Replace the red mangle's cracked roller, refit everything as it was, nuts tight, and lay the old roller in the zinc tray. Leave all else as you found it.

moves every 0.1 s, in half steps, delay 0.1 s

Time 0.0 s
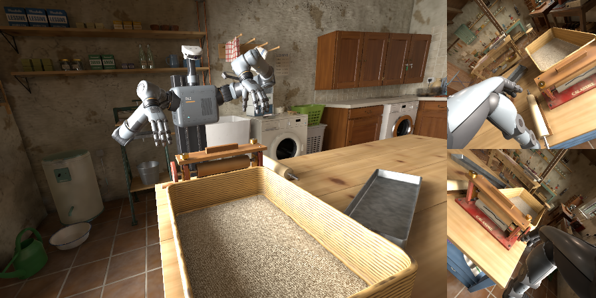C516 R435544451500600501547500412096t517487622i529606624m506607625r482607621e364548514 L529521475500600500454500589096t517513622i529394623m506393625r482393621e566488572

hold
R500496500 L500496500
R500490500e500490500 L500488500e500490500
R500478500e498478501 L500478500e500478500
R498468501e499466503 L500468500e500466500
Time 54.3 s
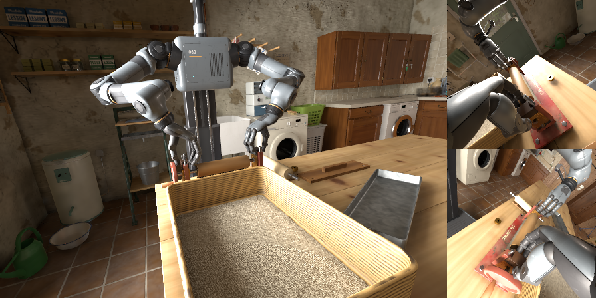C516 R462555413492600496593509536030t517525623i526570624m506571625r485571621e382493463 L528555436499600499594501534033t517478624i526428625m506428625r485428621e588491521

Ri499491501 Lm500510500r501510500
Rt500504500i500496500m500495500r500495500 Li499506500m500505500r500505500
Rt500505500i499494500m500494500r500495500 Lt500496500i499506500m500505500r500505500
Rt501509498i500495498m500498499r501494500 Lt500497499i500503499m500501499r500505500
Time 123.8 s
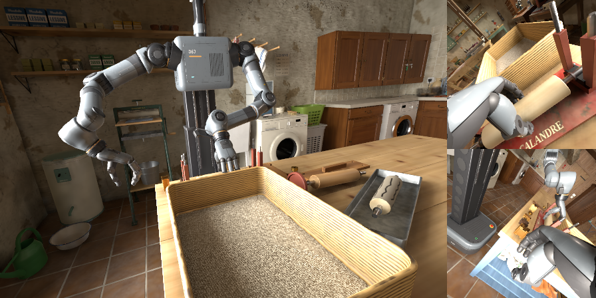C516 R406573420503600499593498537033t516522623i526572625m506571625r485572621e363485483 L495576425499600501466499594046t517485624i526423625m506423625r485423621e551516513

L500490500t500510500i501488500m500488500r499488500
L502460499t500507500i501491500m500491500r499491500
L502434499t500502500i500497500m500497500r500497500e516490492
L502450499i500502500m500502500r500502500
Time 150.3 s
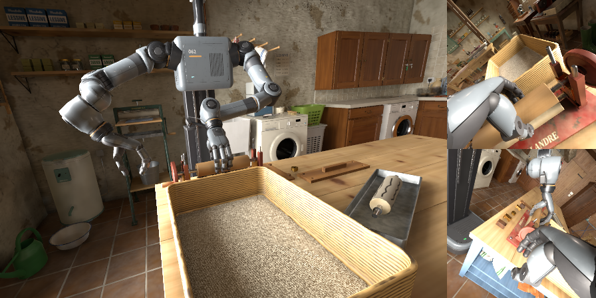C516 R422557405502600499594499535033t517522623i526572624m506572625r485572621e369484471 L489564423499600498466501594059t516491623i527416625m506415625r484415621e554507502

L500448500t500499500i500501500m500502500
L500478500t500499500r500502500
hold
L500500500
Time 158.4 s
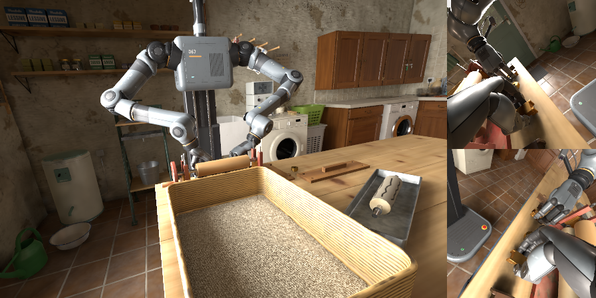C516 R470584448479598492593522528020t516530623i525565625m506567625r486559621e382504476 L511584461495600498595506532019t516471623i525436624m506435625r486441621e588494525

R501478502 L501418502
R500466500 L501396502
R500436500 L500390500
R498412494 L501392497
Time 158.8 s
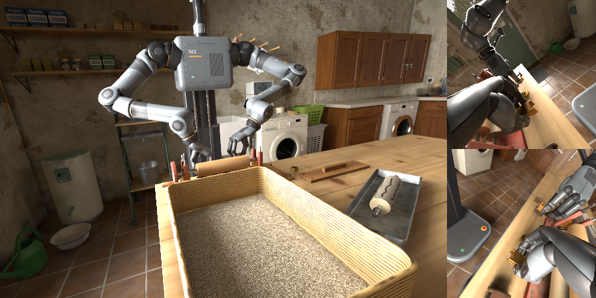C516 R470577448479598492593522528020t516530623i525565625m506567624r486559621e380502476 L511566461495600498595506532019t516471623i525436624m506435625r486441621e593487528

R496406483 L504394495
R494412468499498503500 L513400480
R491420453 L527412458
R488430438501496502500 L544434435500498500500
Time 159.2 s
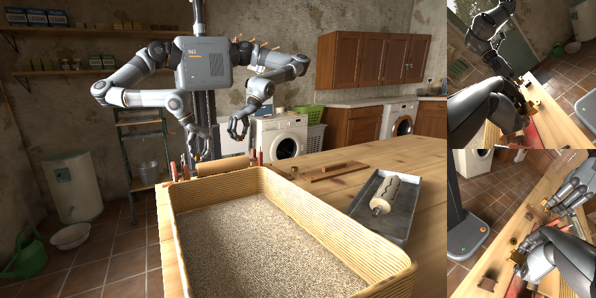C516 R469558444479597491593523529020t516530623i525565625m506567624r486559621e376495471 L513544458495600497595506532019t516471623i525436624m506435625r486441621e597475528

R486440428501496502500t504518495i499486496 L556458421
R486446421499496503500 L554482419
R485448419499496503500 L549504425500498500500e488502463
R483456420501496502500 L538514444
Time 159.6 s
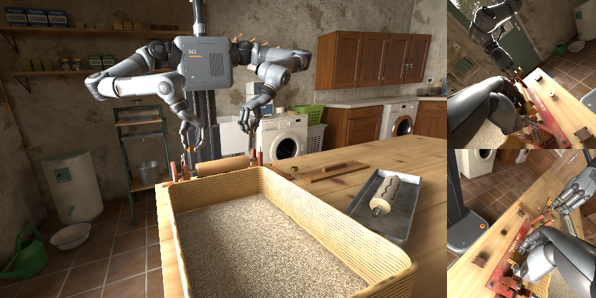C516 R466546428478597491592524532020t517530623i525565625m506567624r486559621e377488464 L524537442494600498594506533019t516471623i525436624m506435625r486441621e597470523

R482466418500496500500 L524510467
R487478437498496501500 L510502486
R493492471
R499500496
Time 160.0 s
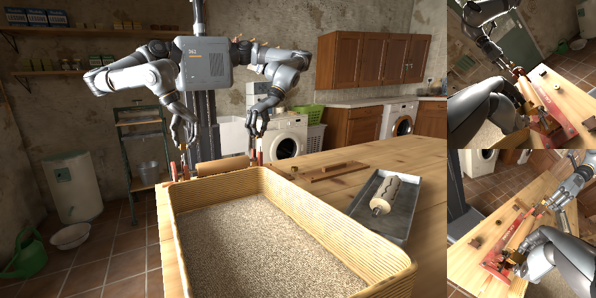C516 R463540413478597490591524535020t517530623i525565625m506567624r486559621e381484458 L528539435495600498594506534019t516471623i525436624m506435625r486441621e595471518

R499502503 L499500503
hold
L500500500
hold
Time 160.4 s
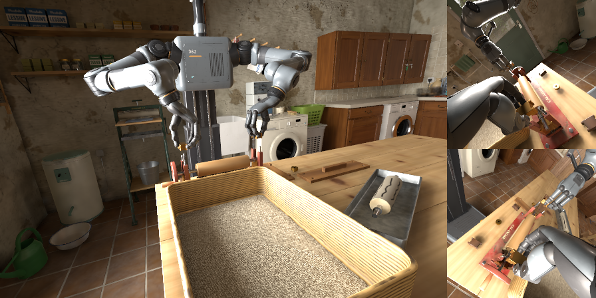C516 R463540413478597490590525535020t517530623i525565625m506567624r486559621e381484458 L528539436495600497594506534019t516471623i525436624m506435625r486441621e595471518

hold
hold
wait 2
R497540499507504493500 L500540500502498503500
R496574498511508488500 L500578500502494506500
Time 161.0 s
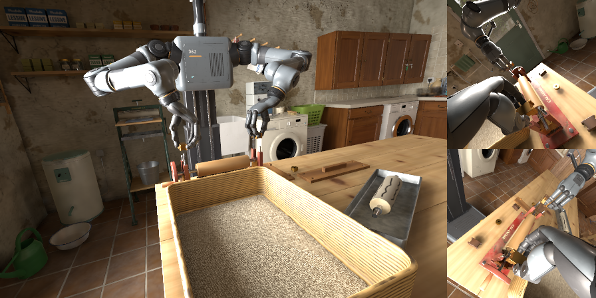C516 R463540413478597490590525535020t517530623i525565625m506567624r486559621e381484458 L528539436495600497594506534019t516471623i525436624m506435625r486441621e595471518

R497570499509506492500 L498574501
R499544498 L500546500
R500530500 L501534502
R499526503 L501534504
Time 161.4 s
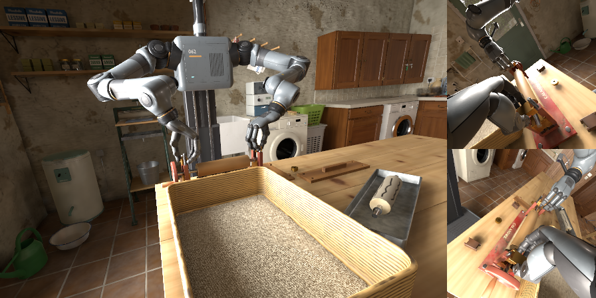C516 R462553413483598496593518532020t517530623i525565625m506566624r486559621e382489460 L528553435492600498593508536019t516471623i525436624m506435625r486441621e593478518

R498526501 L501534502e494510494
R498526501t502519494m500494499r500497499 L501530502t504481494r500504498
R500516500 L501518502
R500508500 L501508502
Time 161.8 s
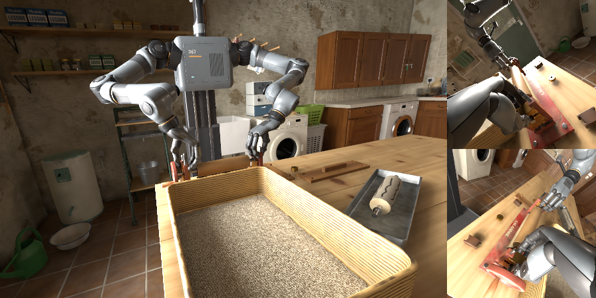C516 R463559413483598496593518533020t517530623i525565625m506566624r486560622e383492461 L528559435492600498593508536019t516471623i525436624m506435625r486440621e591481517

R498506501502500499500
hold
hold
L501502502
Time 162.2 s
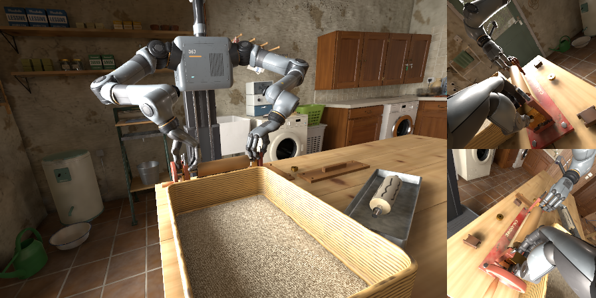C516 R463559413483598496593517533019t517529623i525565625m506565625r486560621e384492461 L528560435492600497593508536019t517471623i525436624m506435624r486441621e591481517

Lt503481494r500502499
hold
hold
R498504501t501510497i499493498m500497499r500498499 Lt501490498i500506499m500504499r500501500
R500500500t500501500i500499500m500500501r500499500 L501500502t501500500i500501500m500501500
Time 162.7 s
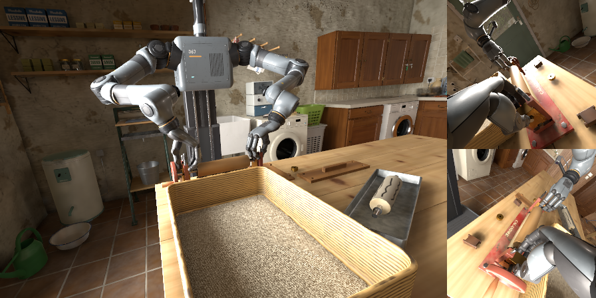C516 R463559413483598496593517533019t517529623i525565625m506565625r486560621e384492461 L528560435492600498593508536019t517471623i525436624m506435624r486440620e591481517

R501498502t500499500i500501500m500501500r500501500 L501498502t500501500i500499500m500499500r500499500
R501492502t500499500i500502500m500502500r500502500 L501494502t500501500i500498500m500498500r500499500
R501464502t500498500i500503500m500503500r500503500 L499474503t500501500i500498500m500497500r500498500
R501434502t500498500i500503500m500504500r500504500 L500450500t500502500i500497500m500497500r500498500
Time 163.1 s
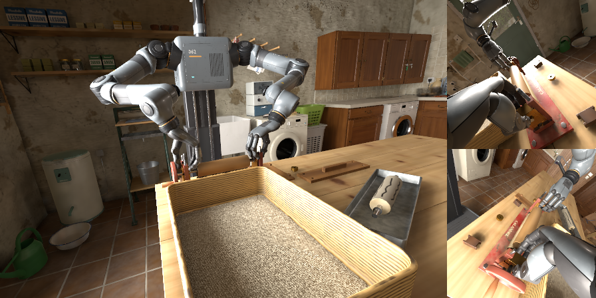C516 R463558413483598497593517533023t517527624i525566625m506566625r486561621e384492461 L529560436492600498593508536023t516473623i525434625m506433625r486438621e591481517

R498420501t500495500i501505500m500505500r499510500 L500438500t500505500i500496500m500496500r499491500
R497426507r499509500 L501438504i500496500r499491500
R490466533501498497500 L498424516
R480510561501496494500 L495418537501500497500m500499500
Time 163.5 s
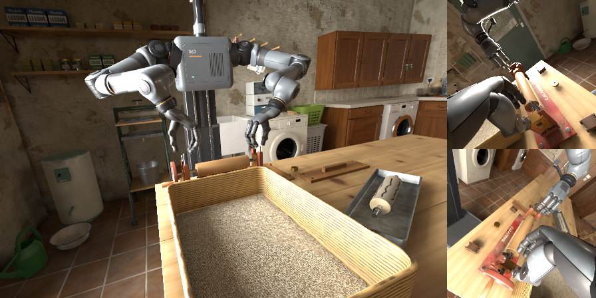C516 R463543414483599496593517533032t517523624i526571625m506571625r485570621e381486459 L529546436492600498593508536031t516477623i526430625m506429625r485430621e594476519

R473538580500496493500 L490448569501500494500r500499500e525454546
R472550581500496493500 L488488594503502493500e523464557
R476560576500496493500 L489524603504502495500e517480558
R479566566500496493500 L490548595502502496500e510494551
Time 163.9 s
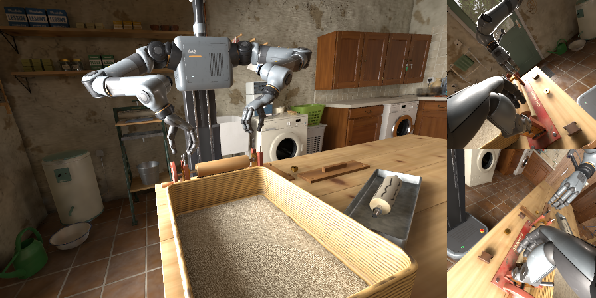C516 R457551430488599496593512535033t517522624i526572625m506572625r485571621e371485469 L527538452496600498593504536033t516478623i526429625m506429625r485429621e599467528

R485576553501496494500 L492574575502500496500
R488584539 L495590554502500496500
R492584524501498497500 L496602531
R494578513 L498608511
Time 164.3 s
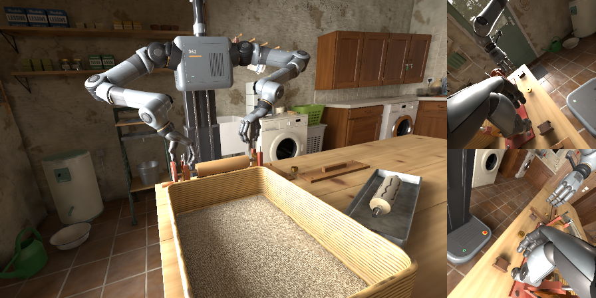C516 R454568441492600496592509537033t517522624i526572625m506572625r485571621e368489478 L526555467499600500594501535033t516478623i526429625m506429625r485429621e600470537

R499554506 L499604503
R499528503 L500592500
R500508500 L501562502
L500530500
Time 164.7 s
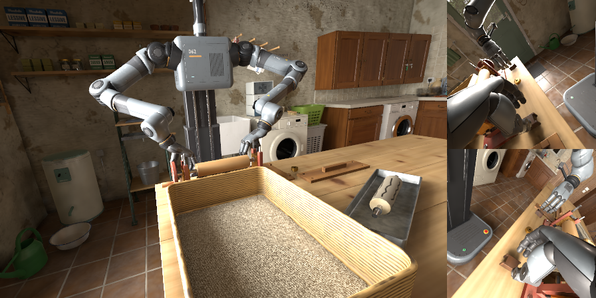C516 R454577442493600496592508538033t517522624i526572625m506572625r485571621e370494480 L525576467499600500594501535033t516478623i526429625m506429625r485429621e596482535

L501510502
hold
L500500500
hold
hold
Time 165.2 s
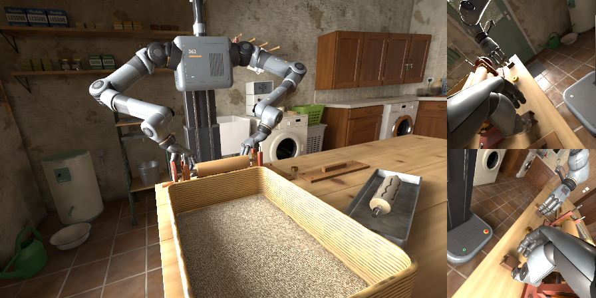C516 R454577442493600495592508538033t517522624i526572625m506572625r485571621e370494480 L526578467499600500594501535033t516478623i526429625m506429625r485429621e595484534

hold
R497500499500494500500 L508498487500502500500
R496502498501488502500 L516496477500504500500
L515498478500504500500
L510500489
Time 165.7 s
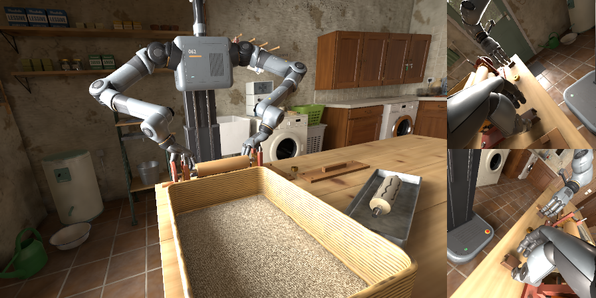C516 R453578442493600495590509542033t517522624i526572625m506572625r485571621e370494479 L527577465499600500594501534033t516478623i526429625m506429625r485429621e595483533

hold
R499498503
hold
hold
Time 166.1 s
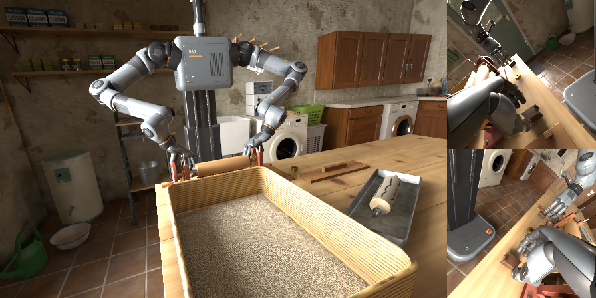C516 R454578442492600496590509543033t517522624i526572625m506572625r485571621e371494478 L528577464499600500594501533033t516478623i526429625m506429625r485429621e595483532

hold
hold
R500512500499498498500 L499510498500502500500
R498524501 L497522499498504501500
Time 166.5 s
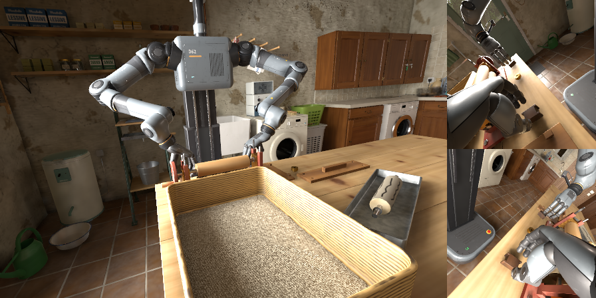C516 R454578442492600496590509543033t517522624i526572625m506572625r485571621e371494478 L528577464499600500594501533033t516478623i526429625m506429625r485429621e595483532

R500532500 L499534498
R502532499 L500536500
R500522500 L500524500
hold
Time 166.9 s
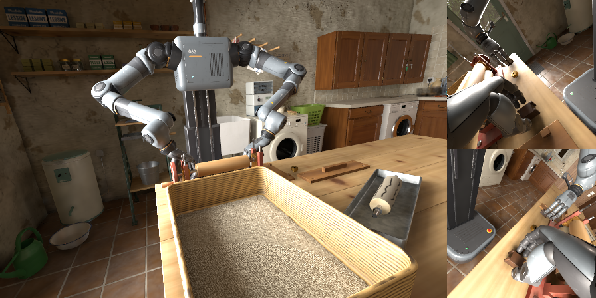C516 R454584442493600495590508543033t517522624i526572625m506572625r485571621e373496479 L528584463499600499595501531033t516478623i526429625m506429625r485429621e593486530

hold
R500500500
Rt500504500i500496500m500496500r500497500 Lt500497500i500503500m500504500r500503500
Rt500506500i499494500m500494500r500494500 Lt500492500i500505500m500506500r500505500
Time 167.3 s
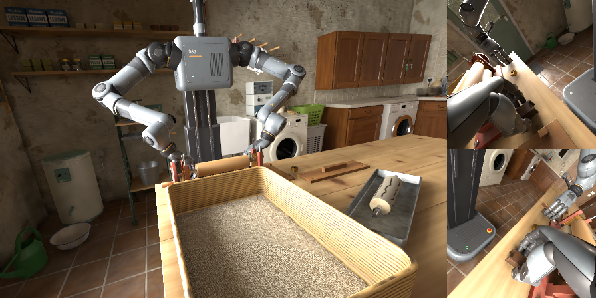C516 R453585442493600495590508543033t517522624i526572625m506572625r485571621e373497479 L528585463499600499595501531033t516478623i526429625m506429625r485429621e593487530

Rt500506500i499494500m500494500 Lt500495500
Rt500505500i499493500m500494500r500494500 Lt500496500i500505500m500506500r500505500
Rt500501500m500495500r500495500 Lt500499500i500505500r500505500
Rt501507498i500495498m500498498r501494500 Lt501497499i500502499m500502499r501506500
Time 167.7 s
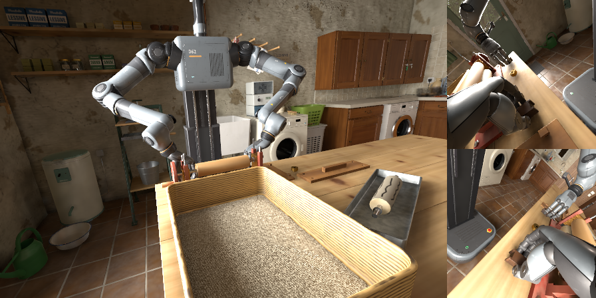C516 R454585442493600495590508543022t517527624i525566625m506566625r486565621e373497479 L528585463499600499595501531022t516473624i525434625m506434625r486434621e593487530

Rt502516495i499492497m500497498 Lt501488497i500505498m500502498
Rt503523493i499490496m500496497 Lt502480494i499508497m500504497
Rt502520494 Lt502480494i499509497m500505498
Ri499487496m500493498r500499500 Li499511497m500507498r500501500
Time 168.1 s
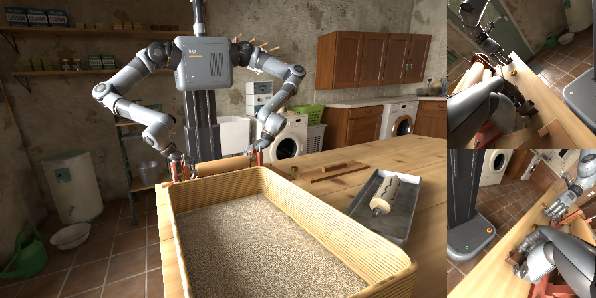C516 R454585442493600495590508543019t516529623i525564625m506565625r486560621e373497479 L528585463499600499595501531020t516471623i525435624m506435624r486439621e593487530

R500498500 L501498502
R498486501 L500488500
R499470503 L500478500
R499444503 L499480498
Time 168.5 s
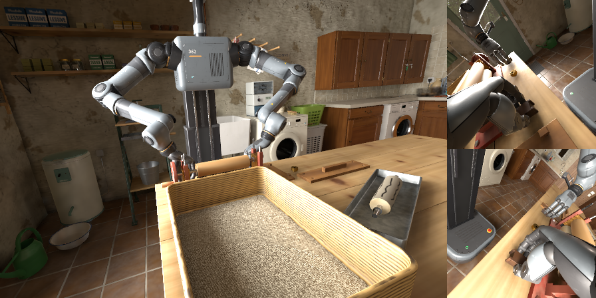C516 R453584442493600495590508543019t516530623i525564625m506566625r486559621e372496479 L528584463499600499595501531019t516470623i525435624m506435625r486440621e593487530

R501418502 L498482501
R501404497 L500452500
R503402493 L502418499e523450509
R507406481500502500500 L500398500
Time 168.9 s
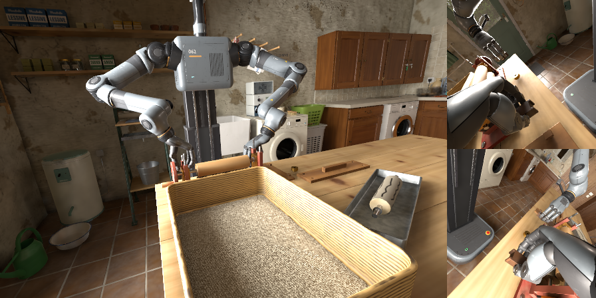C516 R453568442493600495590509543019t516530623i525564625m506565625r486559621e368489478 L528577463499600499595501531019t516470623i525436624m506435625r486440621e595483532

R511412469 L500396500502500499500
R516422451501504502500 L501396497
R520430436501506502500 L501400490
R524440424500506500500 L501408468
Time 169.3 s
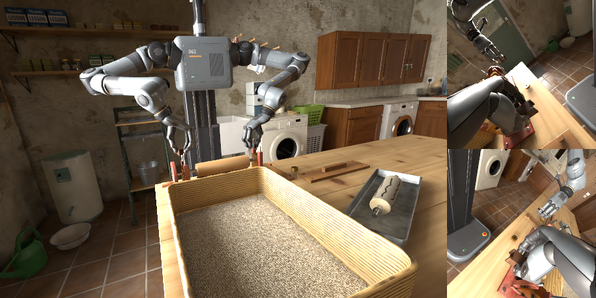C516 R455549436493600495590509542019t516530623i525564625m506565625r486559621e367482473 L528555463500600499595501532019t516470623i525436624m506435625r486440621e600471534

R525452421502506499500 L500420445
R523474425502506499500 L499444422501498502500
R519494435500504500500t504519494m500492497 L501468406500496500500
R514502455 L500494409500496500500e479514432
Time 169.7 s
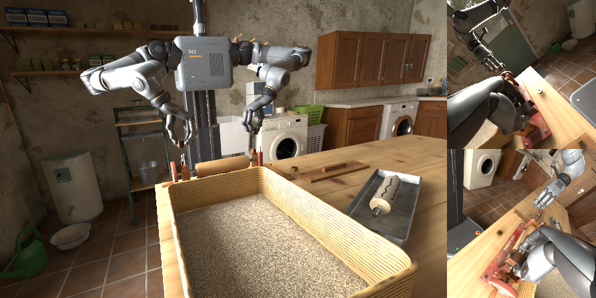C516 R461539420493600496592508538019t516530623i525564625m506565625r486559621e374483464 L528538453499600499595501532019t516470623i525436624m506435625r486440621e600465529

R507502478498502501500 L500510423
R503500493 L501514451
L500508478
L500502493
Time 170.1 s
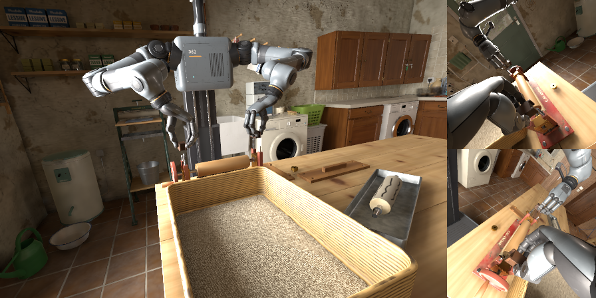C516 R462539413492600496593509537019t517529623i525564625m506565625r486559621e378485461 L528539436499600500594501534019t516470623i525436624m506435625r486440621e595469517

hold
hold
hold
hold
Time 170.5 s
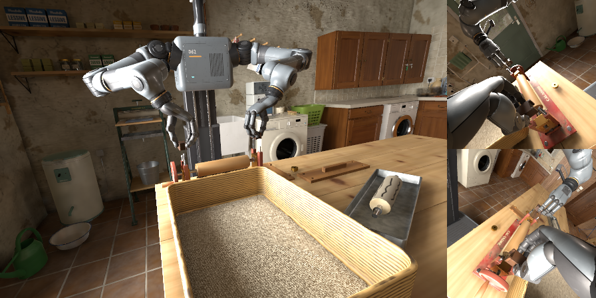C516 R462539413492600495593509537019t517529623i525564625m506565625r486559621e378485461 L528539435499600499594501534019t516470623i525436624m506435625r486440621e595469516

hold
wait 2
R499540498503502493500 L503540501498496504500
R498576497507504488500 L506576501497494507500
R499572498503504491500 L502570503
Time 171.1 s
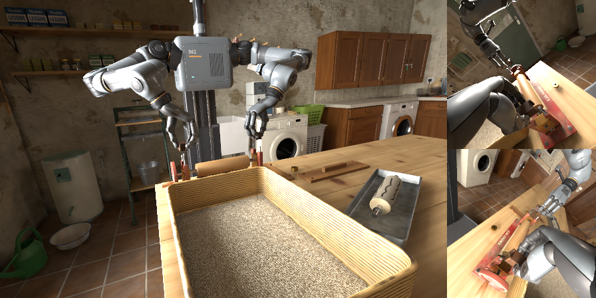C516 R462542413494600496593507536019t517529623i525564625m506565625r486559621e378486461 L528542435498600498594502535019t516470623i525436624m506435625r486440621e595471516

R501542497 L500542500
R500526500 L501528502
R499522503500500500500 L499522503
R499516503 L500514500
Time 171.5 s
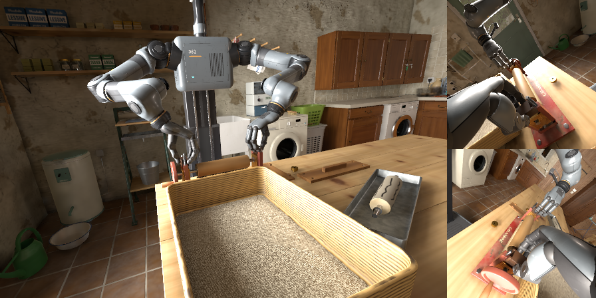C516 R462554413498600498594503534019t517529623i525564625m506565625r486559621e380491463 L529553435496600498593504536019t516470623i525436624m506435625r486440621e593477517

R500508500 L500508500
hold
hold
hold
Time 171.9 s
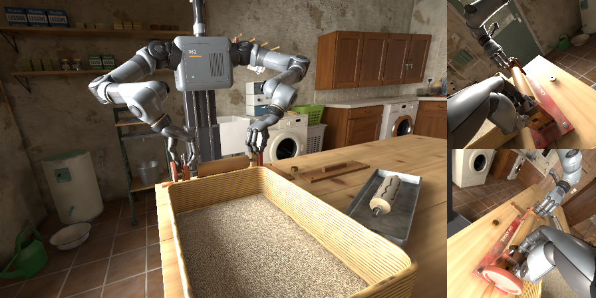C516 R462555413498600498594503534019t517530623i525564625m506565625r486559621e380491463 L528555435496600498593504536019t516470623i525435624m506435625r486440621e593478517

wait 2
Rt501510498i500494499m500496499 Lt502491498i500505499m500504499
R500500500t501500500i500499500m500499500 L501500502t501500500i500501500m500501500
R501498502t500499500i500501500m500501500r500501500 L501498502t500501500i500499500m500499500r500499500
R501494502t500499500i500501500m500502500r500502500 L501494502t500501500i500499500m500498500r500498500
R498472501t500499500i500502500m500503500r500503500 L501468502t500502500i500498500m500497500r500497500
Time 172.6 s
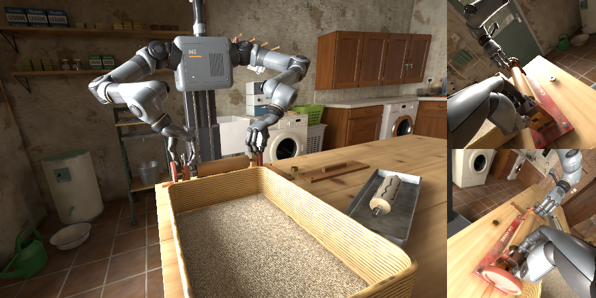C516 R463555413498600498594503534022t517527624i525566625m506566625r486559621e380491463 L529555436496600498593504536022t516472623i525434625m506434625r486440621e593478517

R498448501t500498500i500503500m500503500r500504500 L506444501500498500500t500502500i500497500m500497500r500496500
R498436501t500495500i501506500m500505500r499509500 L533444507500482500500t500505500i500495500m500496500r499491500e523458528
R496440501i500504500r499510500 L566464514502464499500m500497499r499491500
R473454496 L589498518502454499500t501503500
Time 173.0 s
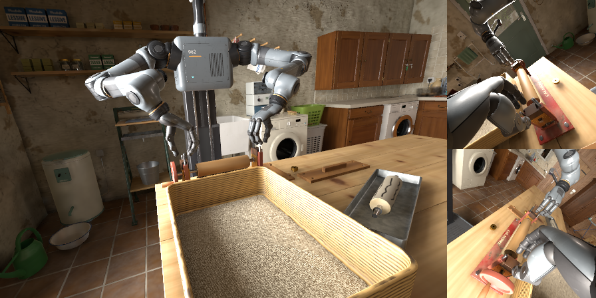C516 R462545413498600498594503535030t517524624i526570625m506570625r486566621e378488463 L533545436497600498590504544029t516476623i526430625m506430625r486433621e596472520

R448474491502500499500m500500499 L596526518502450499500
R426500486502498496500 L599542519502448499500
R418522484 L596544518502448499500
R418532484502498496500 L596542518501448497500
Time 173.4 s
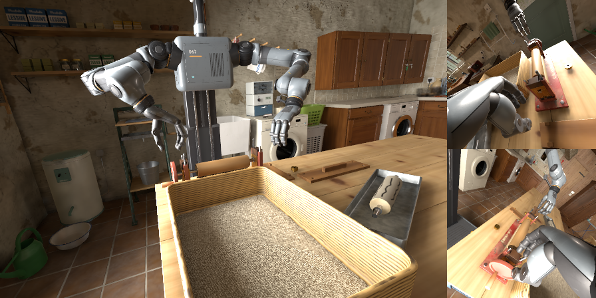C516 R450541411500600498594501535033t517522623i526571625m506571624r485572621e373483466 L554550440498600498567503574032t517477623i526428625m506429624r485429621e600468533

R422534487 L596542518501450497500
R427532488502500499500 L599544519500450500500
R437528488501500497500 L600544521500448500500
R457520492 L600544518502448499500
